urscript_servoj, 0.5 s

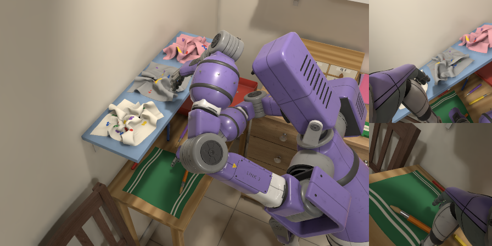R joints 91 19 -74 108 28 -88 66, 513 46 49, 1 0 -100, 98 20 1, 71, tips 15 -12 123, 16 105 124, 6 43 75, -10 40 66. L joints 155 21 -74 93 -93 105 -109, 485 9 449, 0 0 -100, -100 0 0, 96, tips 15 12 123, 21 -106 124, 4 -106 125, -13 -107 122. Torso joints 342. Base. Camera 117 732 1168, 34 -59 -73, -89 -46 -4
servoj([1.5806, 0.3292, -1.2862, 1.8772, 0.4839, -1.5382, 1.1533]) # right
rq_move(66) # right
set_thumb([0.015, -0.012, 0.123]) # right
set_index([0.016, 0.105, 0.124]) # right
set_middle([0.006, 0.043, 0.075]) # right
set_ring([-0.010, 0.040, 0.066]) # right
servoj([2.7095, 0.3703, -1.2941, 1.6291, -1.6240, 1.8247, -1.8972]) # left
rq_move(0) # left
set_thumb([0.015, 0.012, 0.123]) # left
set_index([0.021, -0.106, 0.124]) # left
set_middle([0.004, -0.106, 0.125]) # left
set_ring([-0.013, -0.107, 0.122]) # left
set_torso([0.342])
set_base([0.000, 0.000, 0.0000])

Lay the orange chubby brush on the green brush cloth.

servoj([1.5731, 0.3291, -1.2905, 1.8710, 0.4755, -1.5293, 1.1535]) # right
rq_move(163) # right
set_thumb([0.016, 0.013, 0.110]) # right
set_index([0.016, 0.078, 0.109]) # right
set_base([0.000, 0.000, 0.0002])
